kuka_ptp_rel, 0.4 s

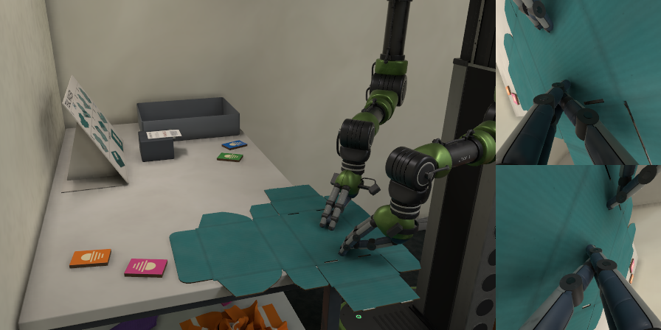R joints -46 -5 93 0 -81 8, 409 97 806, 57 45 -69, 55 41 73, 0, tips 0 24 142, 12 20 157, -12 24 158. L joints 15 -16 105 0 -89 -50, 421 238 808, 53 -37 -76, -62 45 -65, 0, tips 0 -25 141, 12 -21 157, -12 -21 157. Torso joints 694. Base. Camera 897 1011 1375, -26 -89 -38, -96 28 0

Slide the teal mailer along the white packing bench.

R: PTP_REL {A1 0.08, A2 0.01, A3 -0.03, A4 0.01, A5 0.01, A6 -0.08}
R: SET_thumb({thumb_x 0.0, thumb_y 0.9, thumb_z -0.9})
R: SET_index({index_x 0.0, index_y -4.1, index_z -1.6})
R: SET_middle({middle_x 0.0, middle_y 3.1, middle_z 0.3})
L: PTP_REL {A1 -0.11, A2 -0.01, A3 0.02, A4 0.01, A5 -0.02, A6 0.11}
L: SET_index({index_x 0.0, index_y -1.3, index_z 2.7})
L: SET_middle({middle_x 0.0, middle_y -4.2, middle_z 3.1})
